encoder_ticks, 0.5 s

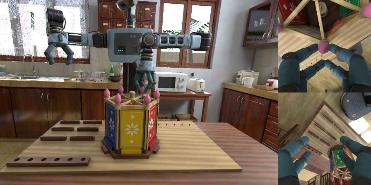R joints 84 69 -73 115 -86 91 81, 442 -258 343, 10 14 -99, -82 57 0, 60, tips 19 -38 131, 19 38 131, -19 38 131, -19 -38 131. L joints 79 53 -89 118 -104 85 -50, 424 175 230, 8 1 -100, -42 -91 -4, 16, tips 19 14 129, 19 -18 130, -19 -4 127, -19 6 127. Torso joints 819. Base. Camera 1070 273 347, -96 -18 -20, -20 98 4
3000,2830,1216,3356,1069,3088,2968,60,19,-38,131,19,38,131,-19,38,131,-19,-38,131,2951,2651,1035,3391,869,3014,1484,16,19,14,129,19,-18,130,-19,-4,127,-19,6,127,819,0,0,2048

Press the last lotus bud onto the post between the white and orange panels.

3001,2835,1217,3362,1071,3089,2971,61,19,-39,131,19,39,131,-19,39,130,-19,-39,131,2971,2657,1055,3397,907,3043,1480,66,19,45,130,19,-43,131,-19,-38,131,-19,38,131,818,0,0,2048
